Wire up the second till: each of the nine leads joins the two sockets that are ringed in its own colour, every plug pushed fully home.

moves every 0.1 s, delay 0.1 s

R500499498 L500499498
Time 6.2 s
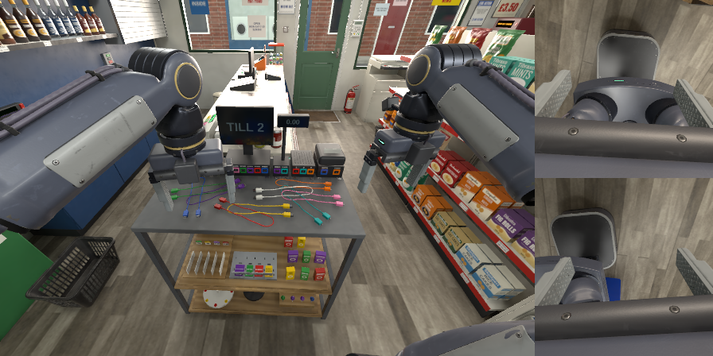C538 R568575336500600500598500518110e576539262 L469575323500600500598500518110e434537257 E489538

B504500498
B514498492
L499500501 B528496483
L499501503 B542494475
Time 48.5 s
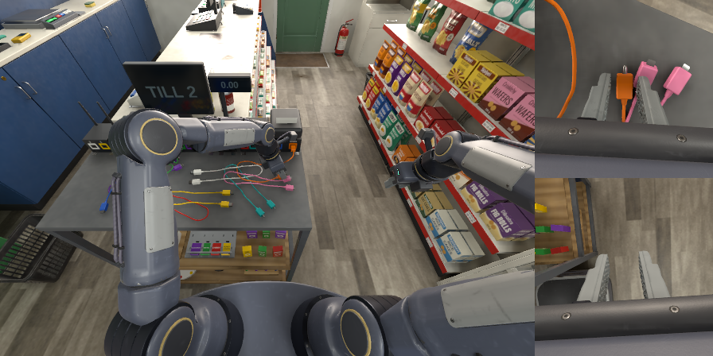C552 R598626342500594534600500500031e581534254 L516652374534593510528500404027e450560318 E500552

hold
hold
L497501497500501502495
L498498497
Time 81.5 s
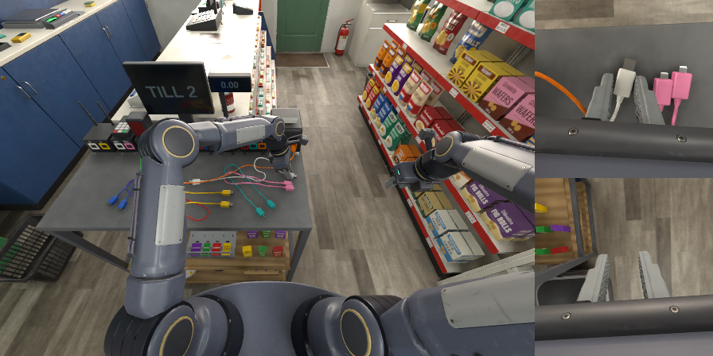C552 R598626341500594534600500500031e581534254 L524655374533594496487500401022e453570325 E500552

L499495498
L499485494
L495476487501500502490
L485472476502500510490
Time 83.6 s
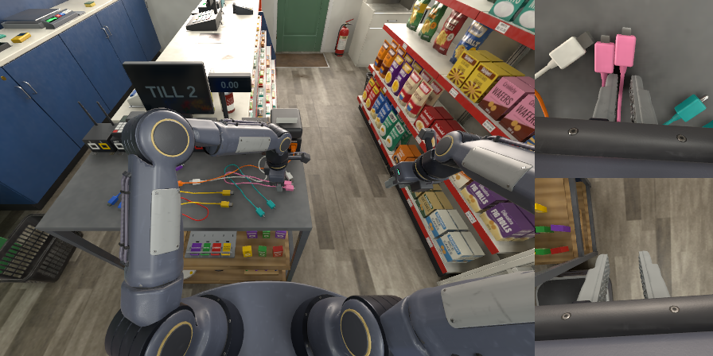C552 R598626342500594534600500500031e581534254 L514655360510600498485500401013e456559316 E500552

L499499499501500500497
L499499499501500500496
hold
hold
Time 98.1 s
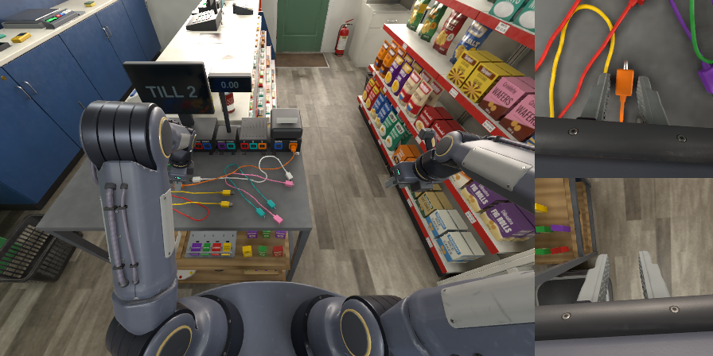C552 R598626342500594534600500500031e581534254 L421654362466594495486500599028e454548306 E500552

hold
hold
hold
hold
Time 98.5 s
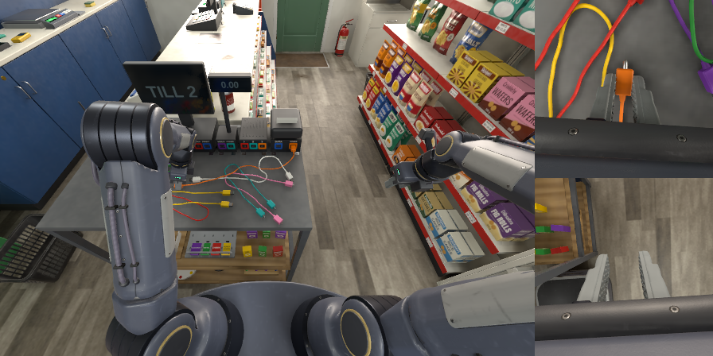C552 R598626342500594534600500500031e581534254 L421654362466594495486500599017e454549306 E500552

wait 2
L500488499e496495494
L501476499501501500500e495490488
L508465502501506500500e497486482
L518462506500512501500e500487481
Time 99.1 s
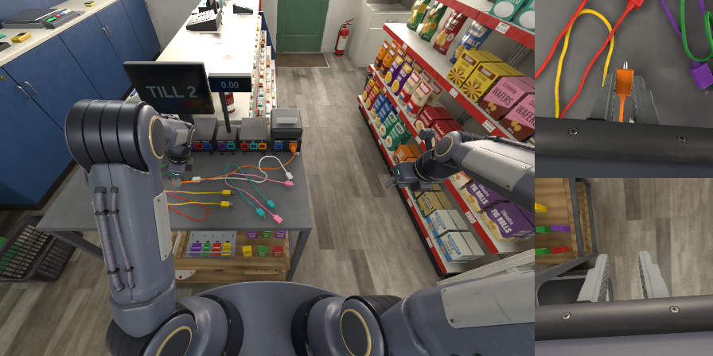C552 R598626342500594534600500500031e581534254 L421648362466594496487499599017e453546303 E500552

L535470513500523501500e504490484
L547486518499532500500e508495492
L555495521500537500500
L556499522500538500500
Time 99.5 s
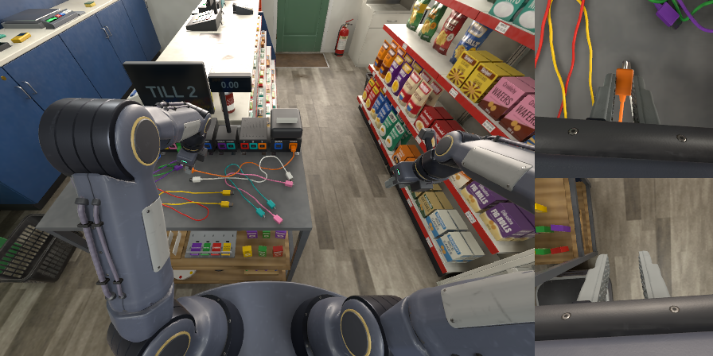C552 R598626342500594534600500500031e581534254 L437637369467594508524500597017e454542297 E500552

L558500522500539500500
L556500522500538500500
L556499521500538499500
L557499521500539499500
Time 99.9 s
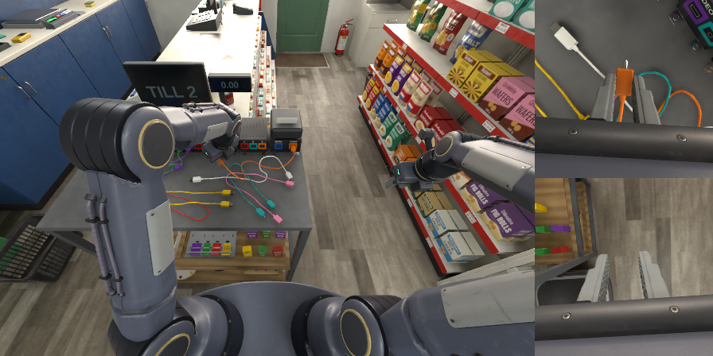C552 R598626342500594534600500500031e581534254 L459638377474594523568501573017e458543298 E500552

L555500521500538499500
L555501521501537500500
L551508521501532500500
L542516519500525499500
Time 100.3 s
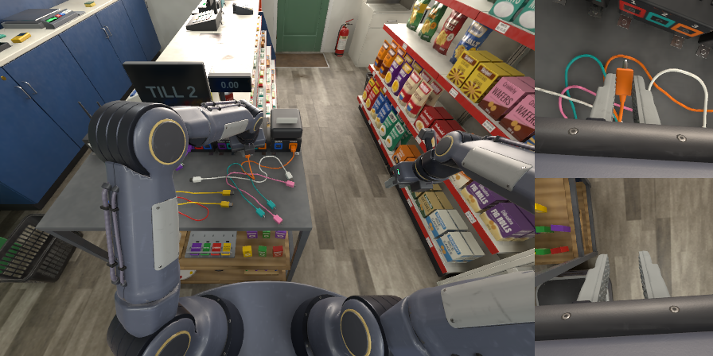C552 R598626342500594534600500500031e581534254 L484638386491594533597501525017e459547303 E500552

L528521515500516499500
L515520510
L505512504500502500500
L500503501
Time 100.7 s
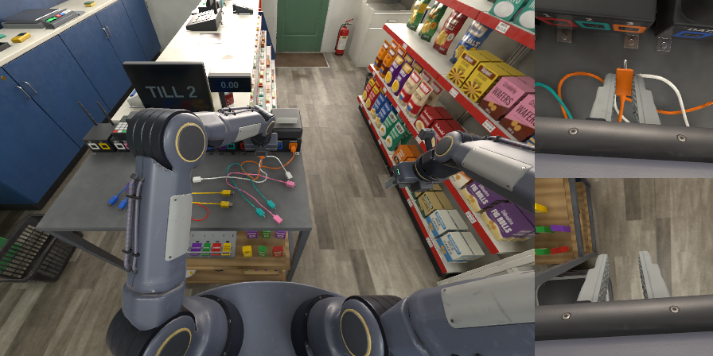C552 R598626341500594534600500500031e581534254 L497646393500594534600500500017e463555312 E500552

hold
hold
L499500506
L498500514
L498500518
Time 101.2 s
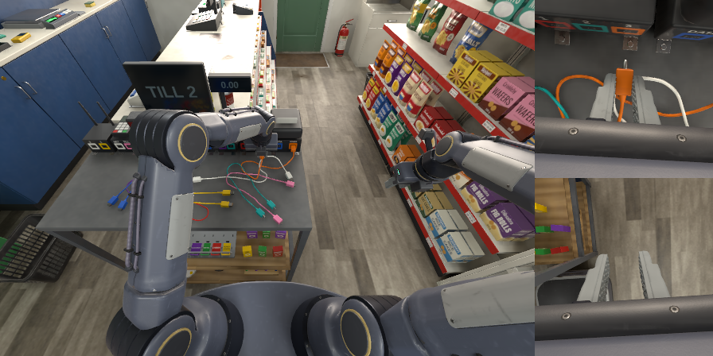C552 R598626341500594534600500500031e581534254 L497647394500594534600500499017e463556313 E500552

L499499516501500499500
L499499515
L499499514502500500500
L499500517503500500500
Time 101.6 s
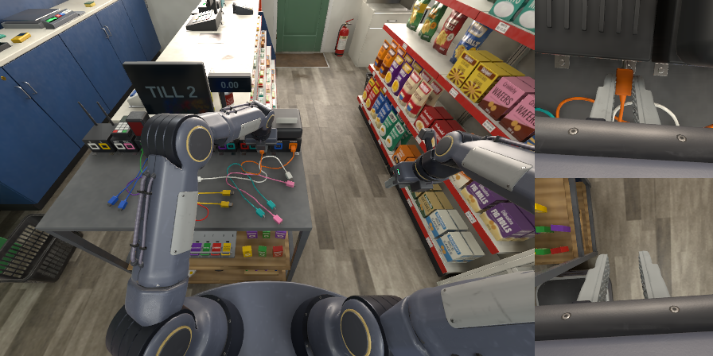C552 R598626342500594534600500500031e581534254 L497647402500594534600500499017e464561317 E500552

L499500519504500500500
L499500516
L498500516505500499500
hold
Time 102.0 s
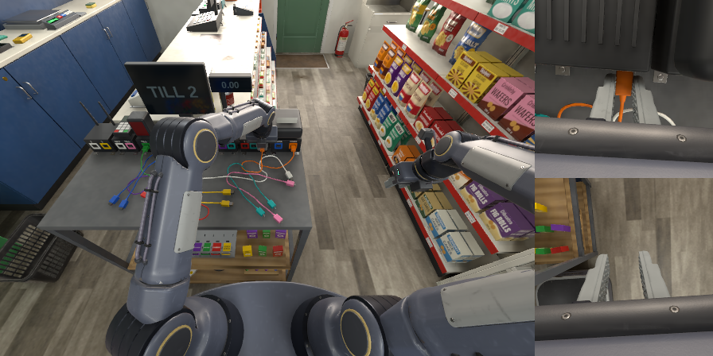C552 R598626342500594535600500500031e581534256 L497647405500594534600501499017e465564321 E500552

hold
L499500507503500499500
L499500500502500499510
L499500499501500500509
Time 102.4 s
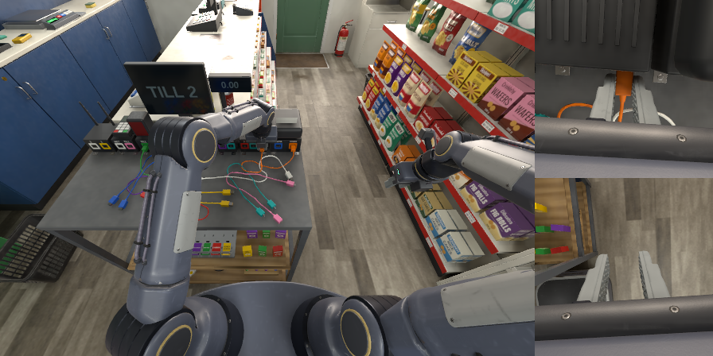C552 R598626342500594534600500500031e581534255 L497647404500594534600500499017e465564320 E500552

L499500499501500500500
hold
hold
hold
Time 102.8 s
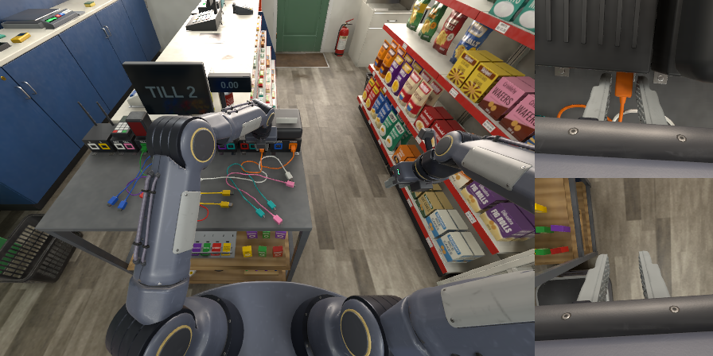C552 R598626342500594534600500500031e581534254 L497647404500594534600500499026e464563318 E500552

L499497498
L499488495
L497478490500498500500
L483476483500488500500
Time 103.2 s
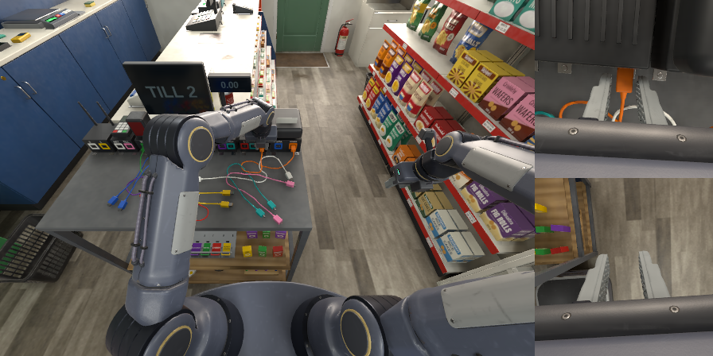C552 R598626341500594534600500500031e581534254 L497644402500594534600500500026e464561317 E500552

L467480476500477500500
L453489473500467500500
L447497473500462500503
L444501473500460500500
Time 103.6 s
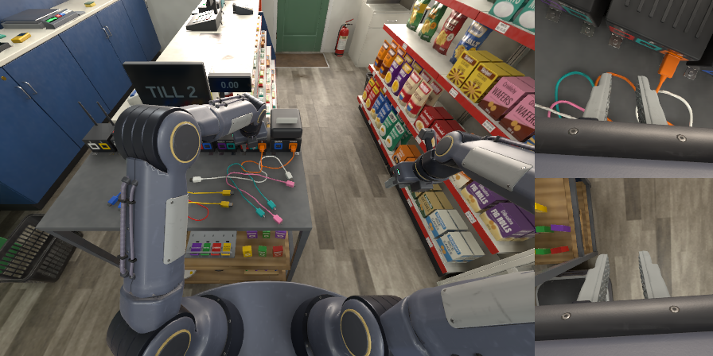C552 R598626341500594534600500500031e581534254 L485638394490594533596500530026e462551309 E500552

L443502472500459500500
L443502472500459500500
L444501472500460500500
L443501472500459500500
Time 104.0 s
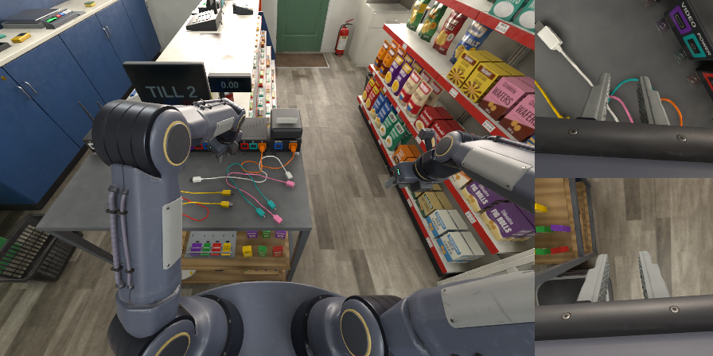C552 R598626342500594534600500500031e581534254 L458639381472594520556499583029e461546303 E500552

L445502472500460500500e489499500
L444502472500459500500
L444501472500459500500
L444501472500459500500
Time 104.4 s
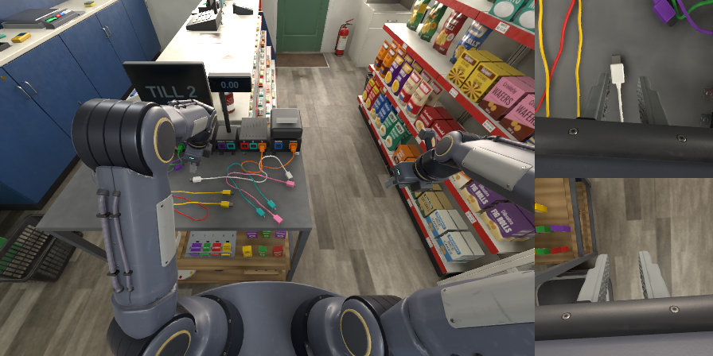C552 R598626342500594534600500500031e581534254 L434639370466594500498499600029e457545301 E500552

L445501473500460500503
L445501472500460500500
L445502472500459499500
L446502473500460499500
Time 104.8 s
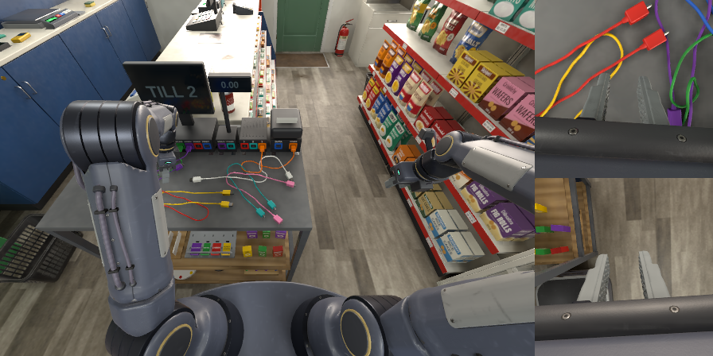C552 R598626342500594534600500500031e581534254 L413640360471594483448499585029e450547304 E500552

L444502472499459500500
L447501473499461500500
L449501474500463500500
L461501479500471500500
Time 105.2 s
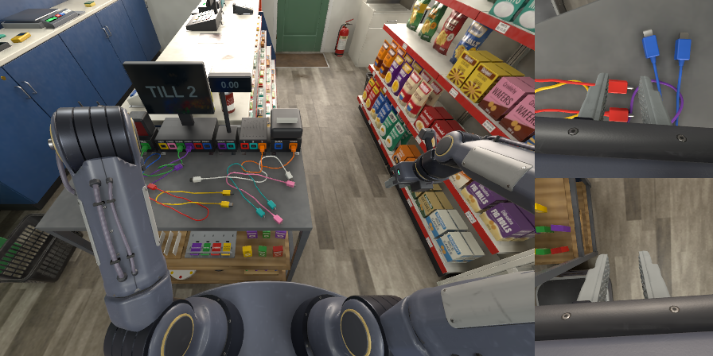C552 R598626342500594534600500500031e581534254 L388641347489594468406501534032e439552309 E500552

L473501486500480501500
L486500493500490501500
L496499497
hold
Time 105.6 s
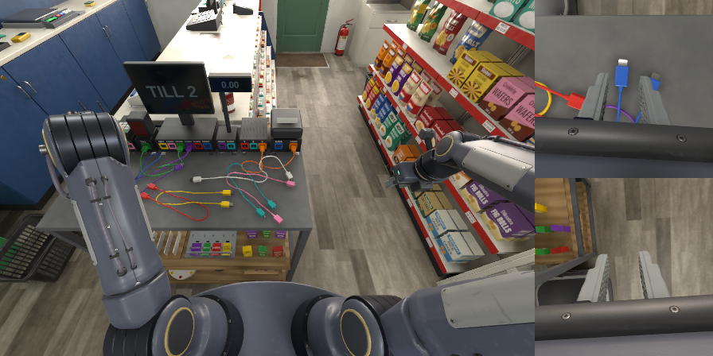C552 R598626342500594534600500500031e581534254 L378641343497594466400500510032e431557311 E500552

L501499499
hold
hold
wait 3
L501507499500500500496
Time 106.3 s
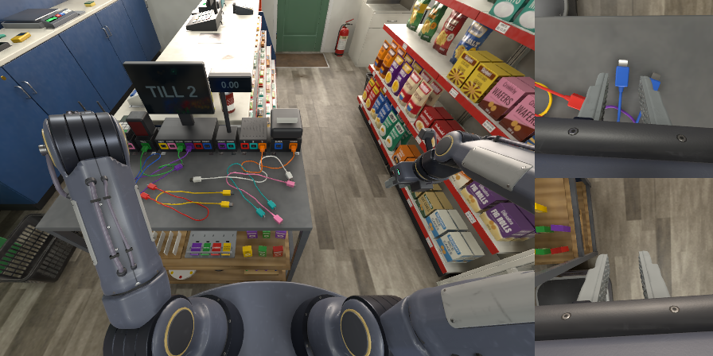C552 R598626342500594534600500500031e581534254 L378641342496594466401500510032e431556311 E500552

L501516499
L501522499500499500500
L501524499
L501521499
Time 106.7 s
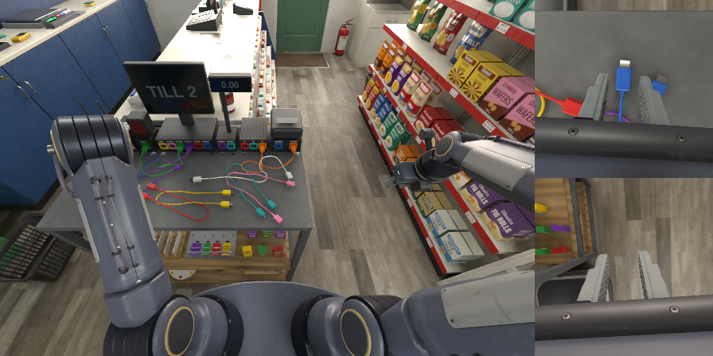C552 R598626342500594534600500500031e581534254 L378647342497594466400500510032e431559313 E500552

L500517499
L500509499
hold
hold
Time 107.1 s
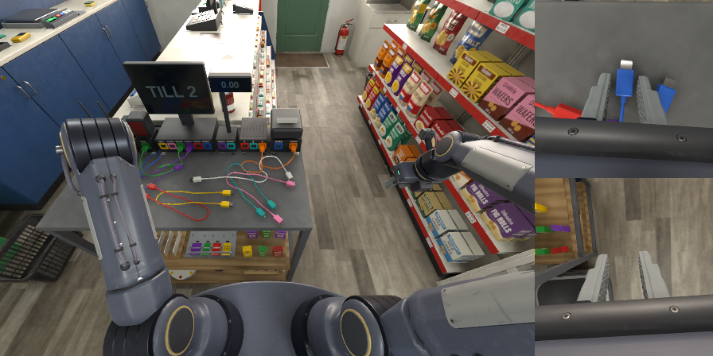C552 R598626342500594534600500500031e581534254 L378655342497594466400500509028e430562315 E500552

L500499500501500500472
L500499499
hold
hold
hold
